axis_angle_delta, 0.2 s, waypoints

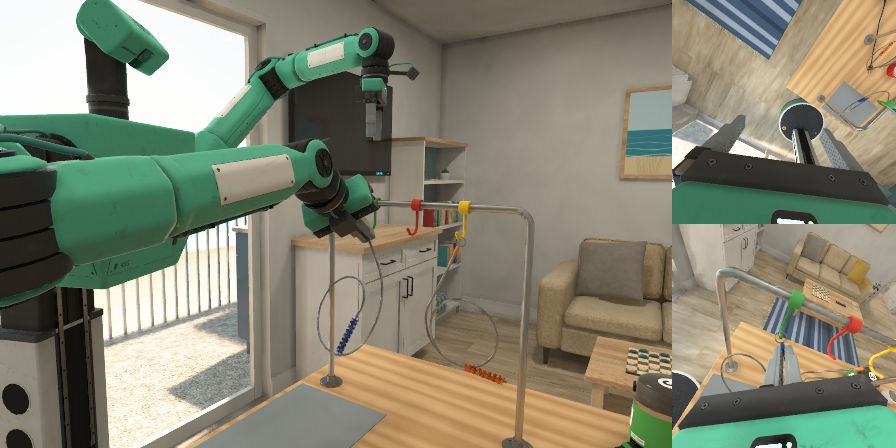R 567 -8 329, 34 77 -54, 89 -6 46, 4. L 536 325 532, 0 0 -100, 0 -100 0, 110. Base. Camera 676 -753 433, -21 97 -12, 98 21 1

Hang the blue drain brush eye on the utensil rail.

right position: 0.2 0.8 -0.8; rotation: 0.89 -0.46 0.00 2.8; gripper: 0.0
left position: 0.0 0.0 0.0; rotation: 0.22 -0.97 0.07 0.1
